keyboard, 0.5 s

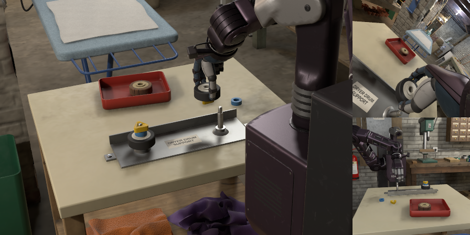R 38 562 1150, -1 100 0, -33 0 94, 51, tips 13 8 105, 20 72 105, 5 72 105, -8 35 47, -18 35 43. Base. Camera 661, -2 48 88, 100 5 0

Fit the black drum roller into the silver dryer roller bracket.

> d19 f5 s18 x15
